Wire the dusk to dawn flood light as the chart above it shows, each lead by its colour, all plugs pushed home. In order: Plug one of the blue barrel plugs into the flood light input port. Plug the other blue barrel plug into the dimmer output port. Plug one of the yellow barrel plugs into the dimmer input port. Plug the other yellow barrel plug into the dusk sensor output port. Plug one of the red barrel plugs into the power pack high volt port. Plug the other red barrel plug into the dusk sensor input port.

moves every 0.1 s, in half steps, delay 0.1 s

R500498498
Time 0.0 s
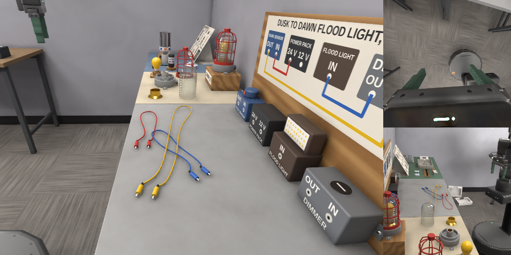C528 R379530451500600500541500409110e333447375

B501501498
B504503491
B509506482
B514510473
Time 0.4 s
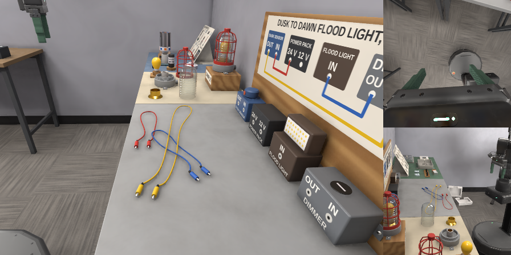C528 R382530451500600500539500408110e334447375

B519513464
B522515456
B526517450
R500500498 B530519443
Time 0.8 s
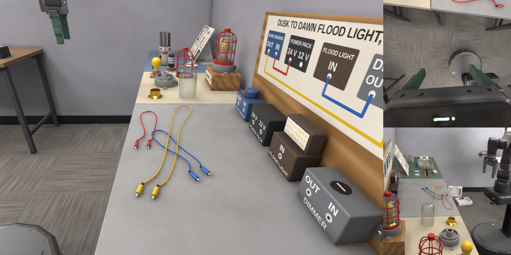C528 R400530451500600500528500404110e342447381

B533521436
B535523431
B537524428
B539525424
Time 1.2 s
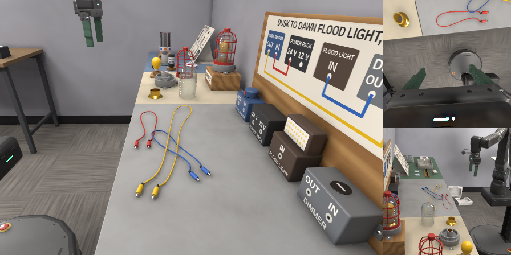C528 R425530447500600500511500401110e358447388

B541525422
B542526421
B542526420
B541526421
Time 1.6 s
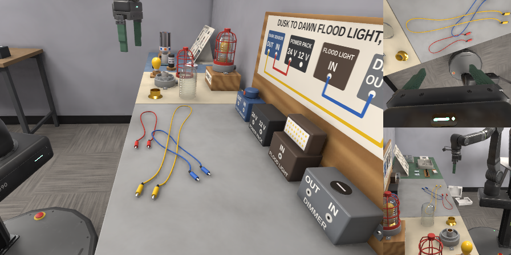C528 R458530434500600500487500401110e379447393

B540525423
B538524426
B536523430
B534521435
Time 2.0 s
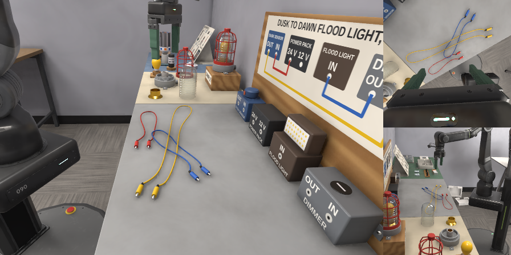C528 R491530411500600500461500408110e401447392

B531520440
B527518447
B523516454
B519513462
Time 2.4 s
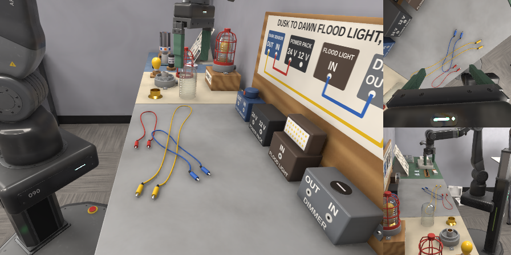C528 R507530393500600500447500415110e417447388

B515510470
B511507479
B506505487
hold
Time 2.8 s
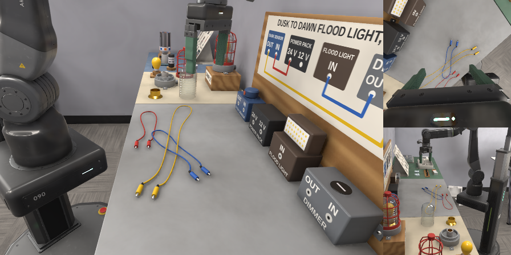C528 R515530380500600500439500421110e425447385

hold
hold
hold
R501520494500502500495
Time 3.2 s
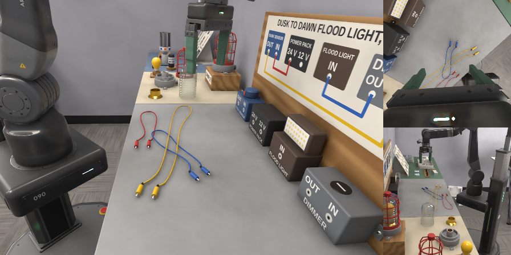C528 R515530380500600500438500421110e426447385

R502544486498504498470
R506570479495510493500
R507586475491514489460
R507596473491518489460
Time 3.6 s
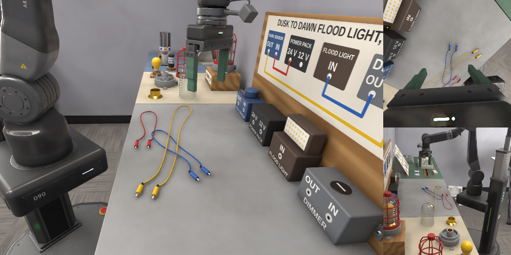C528 R516540377502600498435500424104e429447385

R507598475491518489460
R507600477489518489468
R504600480489518489487
R504598484491516491500
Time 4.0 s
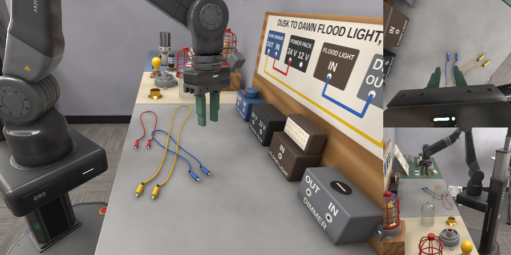C528 R518565371510599489424500435030e438450386

R501590490493512493500
R500570496494506495500
R498546498
R498522500500500500500
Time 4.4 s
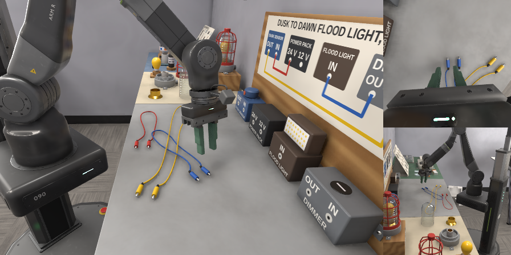C528 R519583370512598483420500440030e451455388

R498506500
hold
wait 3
R496498498
hold
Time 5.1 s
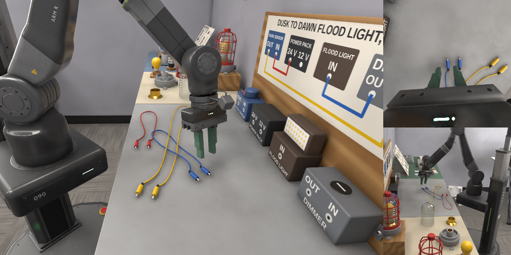C528 R519585370512598483420500440030e453457388

hold
R498498500
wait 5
R498518500
R498538498
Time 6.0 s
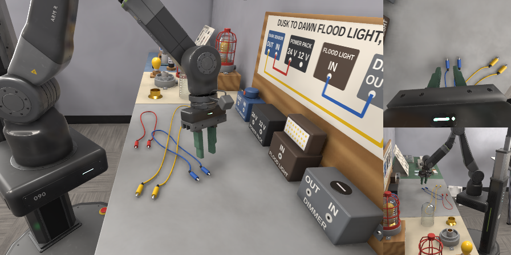C528 R519585369512598483420500440030e453457388

R498550498
R498548498
R496538498
R496526498
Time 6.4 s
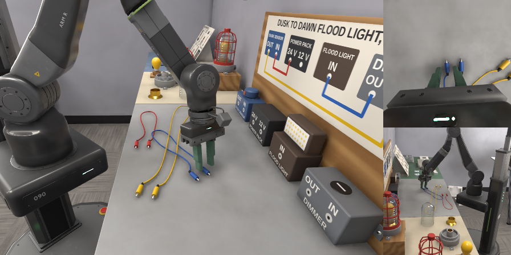C528 R519596369512598483420500440030e461461389

R498512500
hold
hold
R498498500500500500470
hold
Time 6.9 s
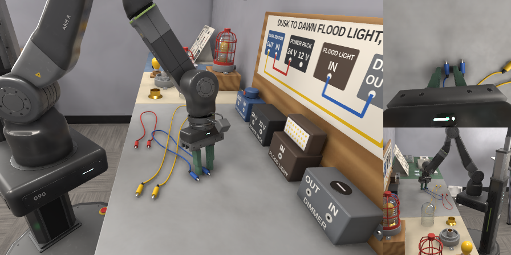C528 R518598369512598483420500440030e463463389

hold
hold
hold
hold
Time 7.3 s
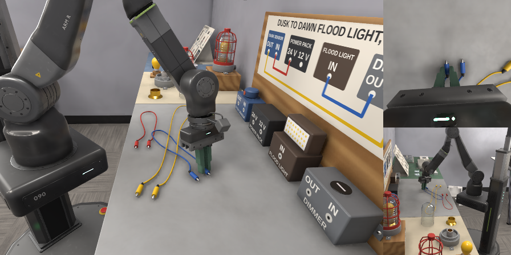C528 R518598369512598483420500440010e463463389

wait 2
R500478500
R506458501500496498500
R524452503500478500500
R545456507500456500500
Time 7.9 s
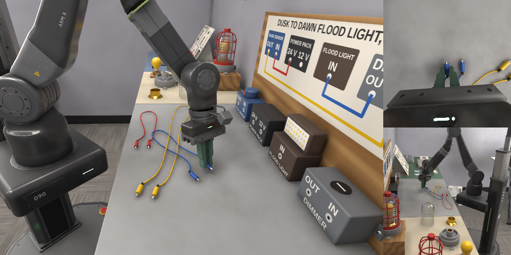C528 R520592369513598484422500437010e460461388

R561472511500446500500
R567486512500442500500
R569496512500440500500
R567500512500440500500
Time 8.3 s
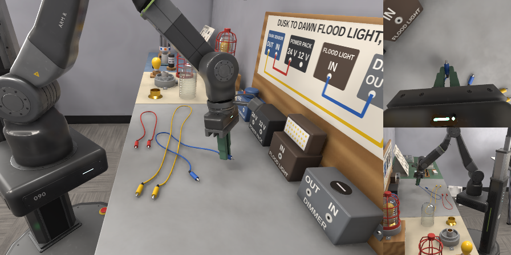C528 R534587372518598491454500411010e461461388

R567502512502438500500
R567504512502440500500
R571506510500448500500
R571506510500460500500
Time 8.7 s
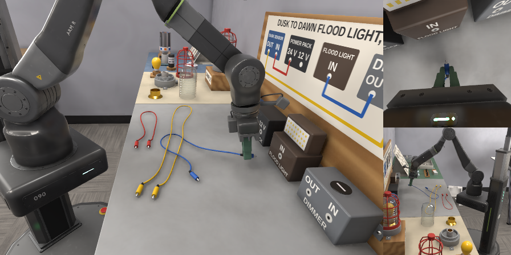C528 R550588375519598500498500400010e469467387

R557504509500478500500
R540502505
R520500502
hold
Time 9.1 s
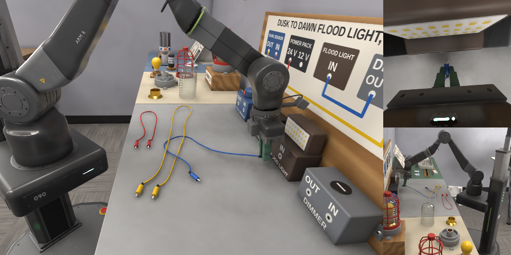C528 R561590376519598503512500401010e478474387

hold
hold
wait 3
R510496501
R520496502
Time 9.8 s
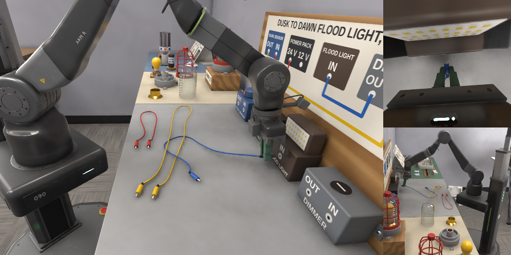C528 R562590376519598503512500401010e478475387

R520498502
R518498502
R516498502
R520498502
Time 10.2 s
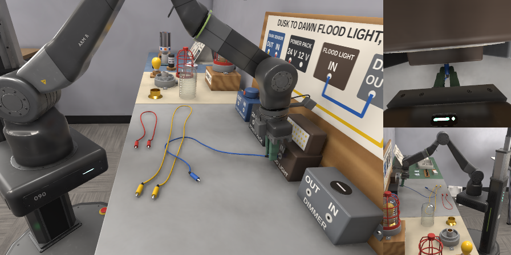C528 R566590377518598503512500401010e481477387

R518498502
hold
R500498500498498496500
R494498499
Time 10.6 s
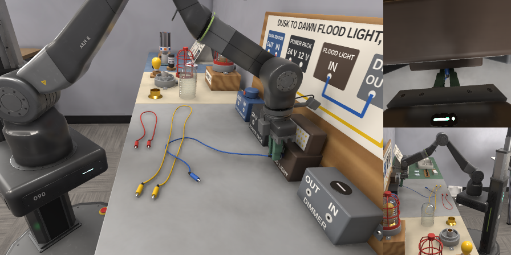C528 R568590377518598503512500401010e482479387

R492496499500500498500
hold
hold
R494496499500500500520
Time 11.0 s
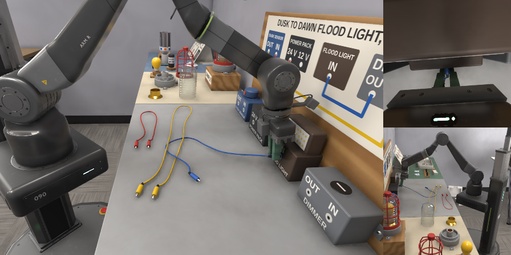C528 R568590377520598502513500401010e481478387

hold
hold
hold
R496498500
hold
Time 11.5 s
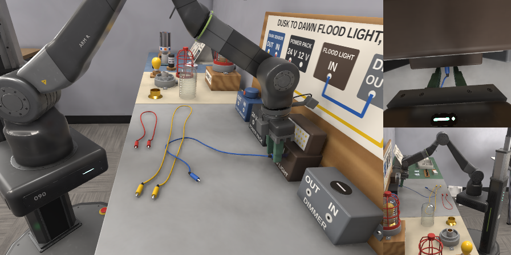C528 R568589377520598502513499401030e481478387

hold
hold
R492480499
R482460498
R461448491500506500500
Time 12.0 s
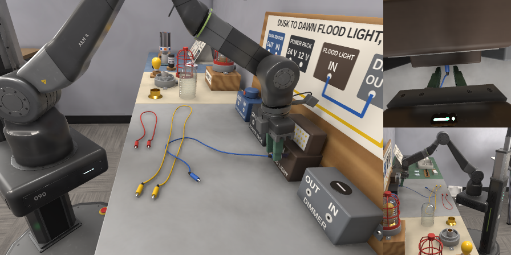C528 R566587377519598502513500401030e480477387

R441446487500516500500
R423458483500532500500
R412474480500546500500
R406486477500550500500
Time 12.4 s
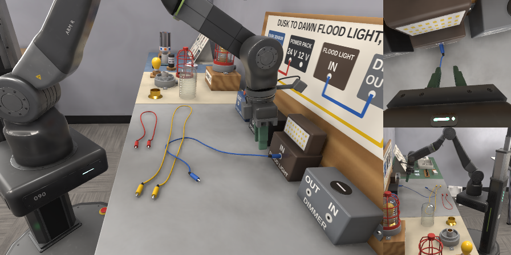C528 R553577374520598499494500400030e469466386

R406492475500552498500
R406496475500552500500
R404500477500552500500
R406506477500554500500
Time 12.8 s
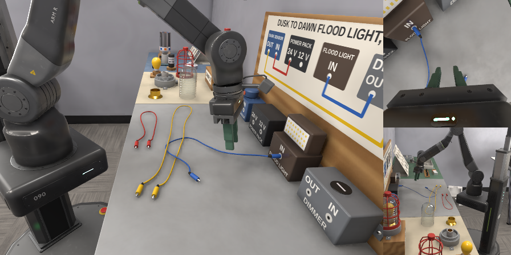C528 R532576368518598491456500410030e455457385

R408514477500552500500
R420530479498538500500
R437542485498524500500
R465542492500512500500
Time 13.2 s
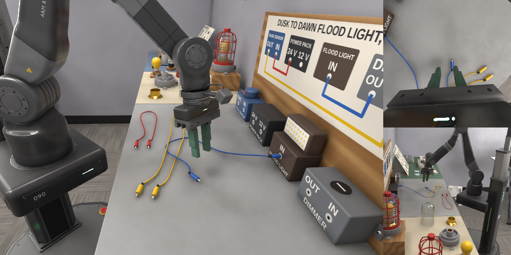C528 R513581364515598485429500430030e447453385

R486536496
R498522500
hold
R498498500
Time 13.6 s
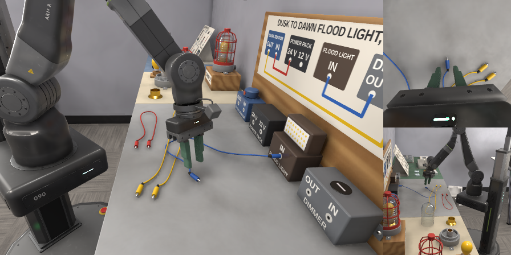C528 R511588363514598484427500432030e450455385

hold
R498502500
R500514498
R500530496
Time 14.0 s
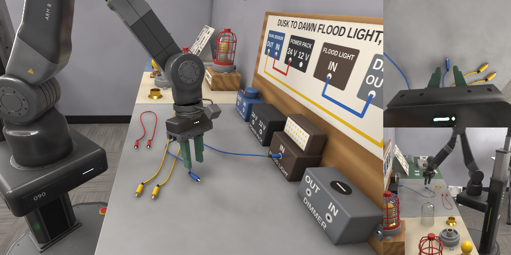C528 R511588363514598485427500432030e451455385

R500536496500502500500
R500534498
R500528498
R500520498
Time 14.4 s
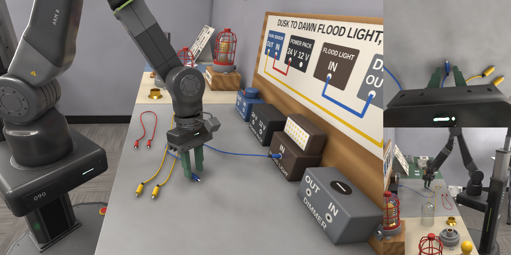C528 R511596363514598484426500433030e457459385

R498510498
hold
hold
R498498500500500500470
hold
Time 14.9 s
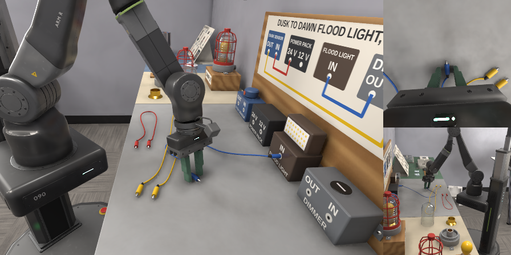C528 R511598362514598484426500433030e460461385

hold
hold
hold
hold
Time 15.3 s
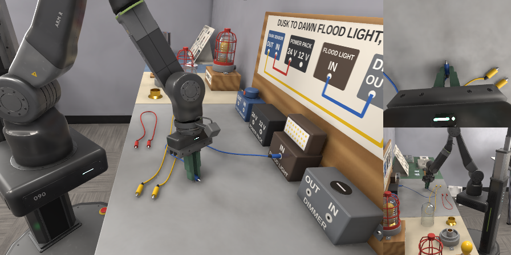C528 R511598362514598484426500433011e460460385

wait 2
R500478498
R509456495500496500500
R536450482500480500500
R564458467500464500500
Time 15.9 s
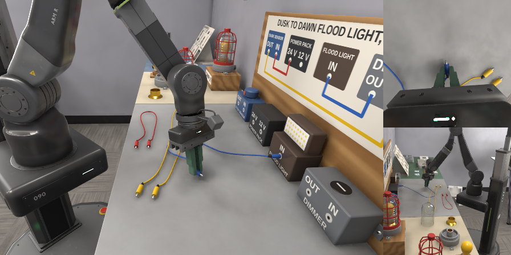C528 R513592361515598485428500430011e456458384

R581474459500454500500
R590488456500446500500
R594496456500442500500
R592500456500442500500
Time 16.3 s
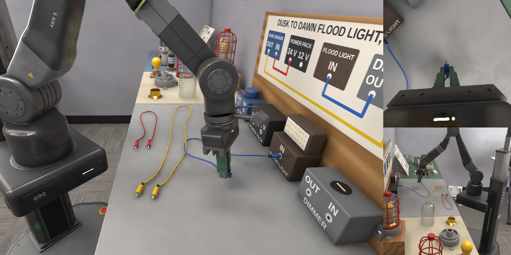C528 R532587352519598492459500409011e461461379

R592502456500442500500
R593502460500444500500
R590504468500454500500
R585506478498466498500
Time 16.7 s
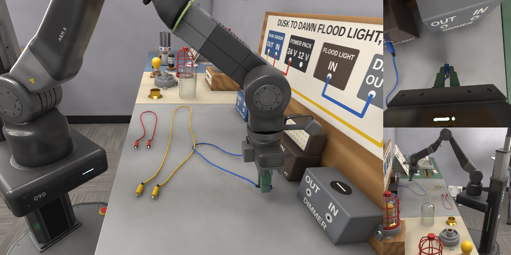C528 R551588344520598500496500400011e473471371

R567506492498482498500
R544502501
R520498504
R504498502
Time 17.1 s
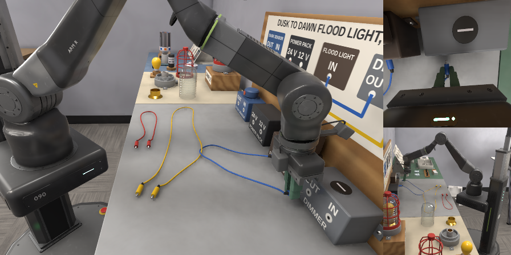C528 R567589342520598502512500401011e482480369

hold
hold
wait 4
R506498499
R514498500502500500500
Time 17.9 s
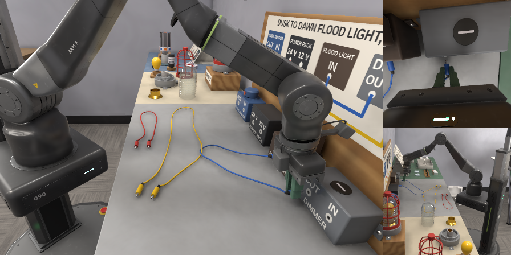C528 R567589342520598502512500401011e483481369

R516498500
R516498500
R516498502
R520498502
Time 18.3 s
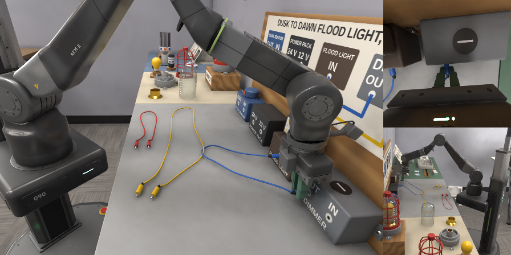C528 R570589342519598503512501401011e485483369

R520500502
hold
R502500498
R494500497
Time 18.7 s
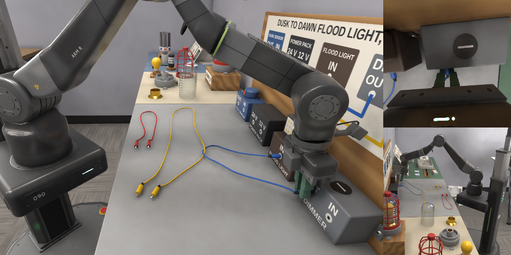C528 R572589342519598503512501401011e487485369

hold
R494498499
hold
hold
R494498499500498500520
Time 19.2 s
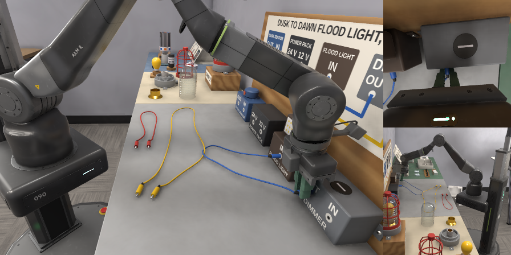C528 R572589342520598503512500401011e486484369

hold
hold
hold
hold
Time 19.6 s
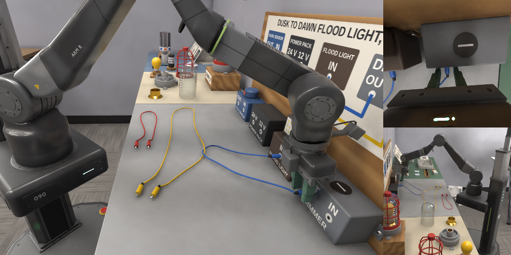C528 R572590342520598503513500401031e486484369

hold
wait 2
R492478499
R482458498500502500500
R458446499500510500500
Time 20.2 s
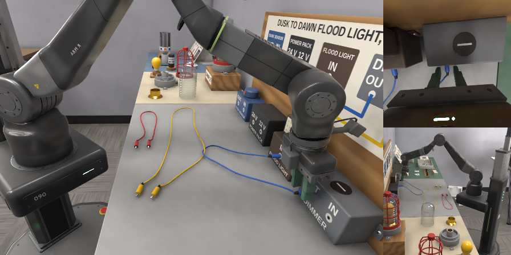C528 R571586342520598503513500401031e485483369

R435448503500520500500
R425460506500536500500
R423476507500550500500
R423486505500558500500
